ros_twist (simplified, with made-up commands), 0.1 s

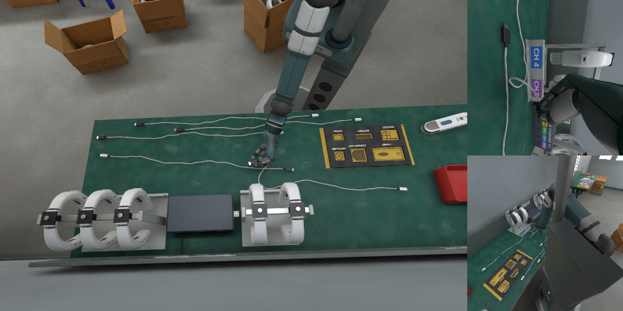R -12 622 92, 43 56 -70, -78 63 2, 3, tips 14 35 124, 17 61 126, 6 45 63. Base. Camera -117 900 989, 20 -27 -94, -85 -53 -3

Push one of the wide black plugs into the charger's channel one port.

twist: {linear: {x: 0.000, y: 0.000, z: 0.000}, angular: {x: 0.00, y: 0.00, z: 0.00}}
gripper: {position: 0.000}
thumb: {thumb_x: -0.001, thumb_y: -0.017, thumb_z: 0.008}
index: {index_x: -0.005, index_y: 0.015, index_z: 0.006}
middle: {middle_x: 0.000, middle_y: 0.000, middle_z: 0.000}
cmd_vel: {linear: {x: 0.000, y: 0.000}, angular: {z: 0.00}}
